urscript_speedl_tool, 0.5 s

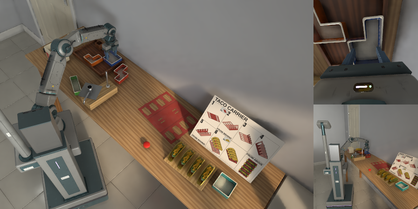R -237 1245 1357, -1 100 0, 69 1 73, 63. Base. Camera 1300, 6 80 60, 100 -7 0

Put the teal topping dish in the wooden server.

speedl(in_tool([-0.195, -0.057, -0.094, 0.00, 0.00, 0.04]), a=5)
rq_move(135)
set_base([0.000, 0.000, 0.000])
